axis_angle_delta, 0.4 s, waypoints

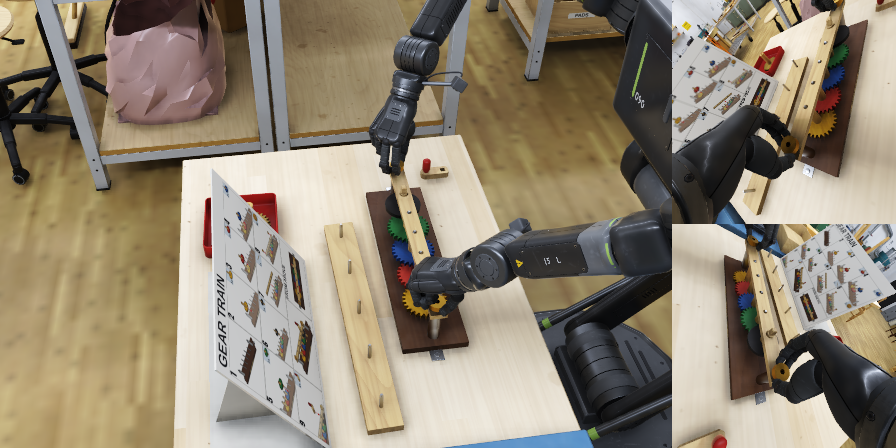R 480 -183 108, -1 0 -100, 60 80 -1, 21, tips 14 28 124, 24 63 125, 6 64 124, -10 43 56, -22 42 51. L 485 192 106, 0 1 -100, -70 71 0, 21, tips 15 -31 123, 22 -71 126, 6 -62 123, -10 -43 56, -22 -42 51. Base. Camera 740 968 1084, -8 -71 -70, -99 13 -2

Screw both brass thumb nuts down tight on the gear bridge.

right position: 0.1 0.0 0.0; rotation: -0.04 0.00 -1.00 15.0; gripper: 0.7; thumb: 0.2 2.0 -0.6; index: -0.1 -0.7 -0.3; middle: 0.0 -0.8 -0.3; ring: 0.0 -0.1 0.0; little: 0.1 0.0 0.1
left position: -0.4 -0.3 0.0; rotation: 0.00 0.02 -1.00 16.0; gripper: 0.4; thumb: 0.2 -1.6 -0.5; index: 0.1 1.4 -0.4; middle: 0.0 0.3 -0.2; ring: 0.0 -0.1 0.0; little: 0.1 0.1 0.1
base: 0.0 0.0 0.0
